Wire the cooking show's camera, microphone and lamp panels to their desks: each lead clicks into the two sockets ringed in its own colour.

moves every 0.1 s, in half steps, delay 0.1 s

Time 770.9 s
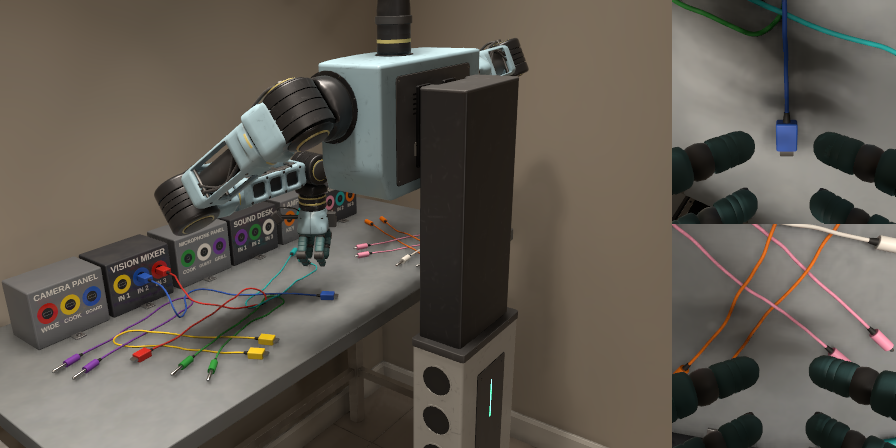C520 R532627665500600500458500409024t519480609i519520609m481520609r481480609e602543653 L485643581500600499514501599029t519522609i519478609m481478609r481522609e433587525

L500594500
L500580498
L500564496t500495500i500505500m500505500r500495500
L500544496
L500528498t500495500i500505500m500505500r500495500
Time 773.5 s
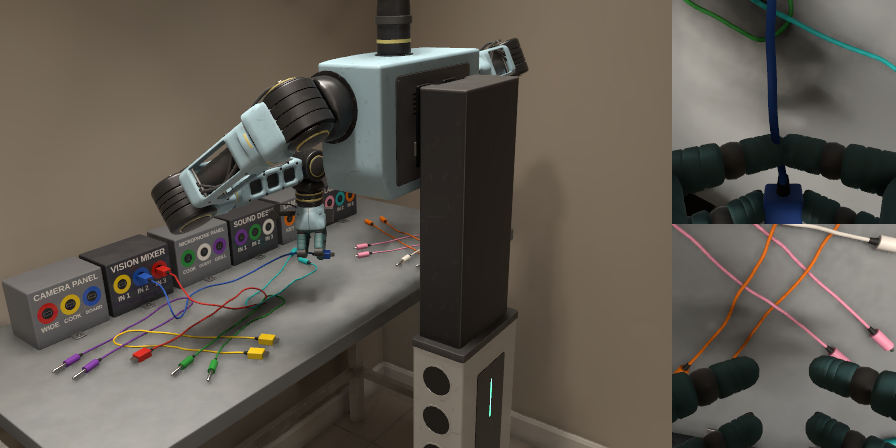C520 R532627665500600500458500409024t519480609i519520609m481520609r481480609e602543653 L483636581500600501502499600000t519504606i519494606m481485608r481515608e431585524

L427382462498380500500e441412463
L410400456498372500500e445410440
L389426449498370500500
L368454437498370500500
L349476429498370500500
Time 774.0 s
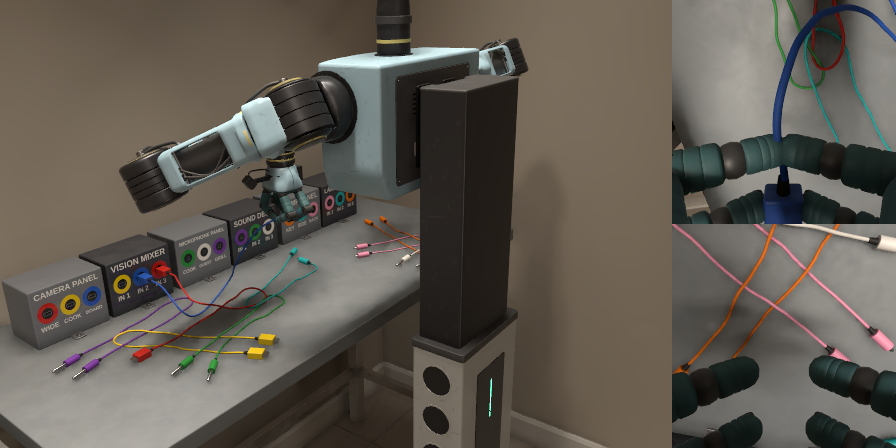C520 R532627665500600500458500409024t519480609i519520609m481520609r481480609e602543653 L468614574500600501430500571000t519504606i519495606m481485608r481515608e422571514

L338492423498370500500
L333500419498372500500
L336512421498380502500
L342530424500394502500
L351552429500410502500
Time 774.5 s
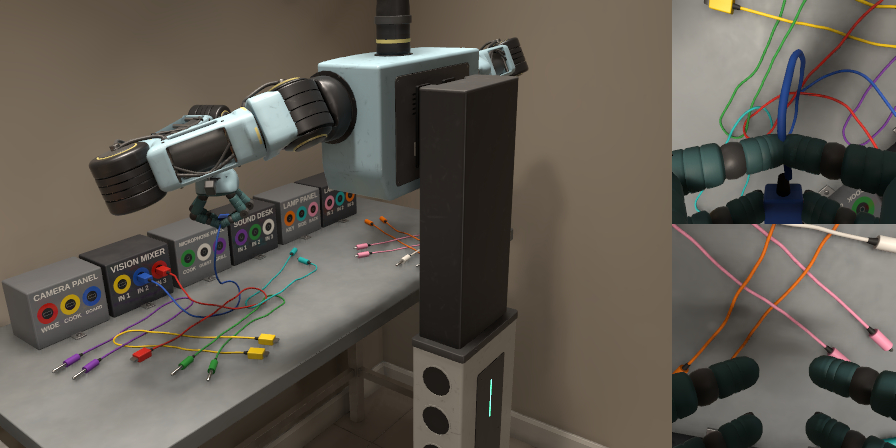C520 R532627665500600500458500409024t519480609i519520609m481520609r481480609e602543652 L437612559501600500400501491000t519504606i519495606m481485608r481515608e423562484

L359572434500426502500
L363588436498436502500
L368596437498442502500
L372598443498448502500
L382596454500454502500
